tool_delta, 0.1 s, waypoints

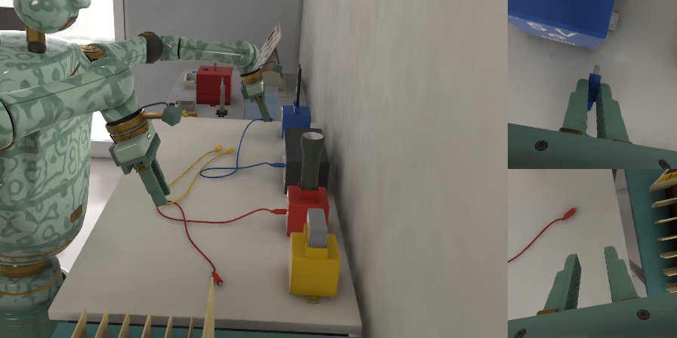R -143 469 937, 38 92 -1, -1 0 -100, 27. L 64 608 1790, 37 93 -2, -2 -1 -100, 11. Base. Camera 683, 2 40 91, 100 -4 0

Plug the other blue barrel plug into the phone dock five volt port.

R500501500500500500500 L496478510500500500489 B501500500
